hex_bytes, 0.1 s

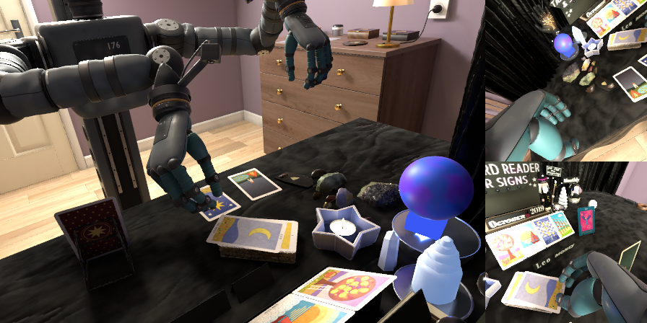R -69 263 408, 48 87 -10, -39 11 -92, 16, tips 15 31 125, 24 63 125, 7 63 125, -10 40 66, -21 39 60. L 118 174 733, -8 99 11, -57 -14 81, 40, tips 15 -19 124, 21 -74 125, 4 -74 125, -12 -75 122, -28 -77 109. Camera 346, -3 46 89, 100 7 0

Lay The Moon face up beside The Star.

7CE80F7F9855861957D55800800800800800800800800800800800800800800800800800800800800800972800800800800800800800800800800800800800800800
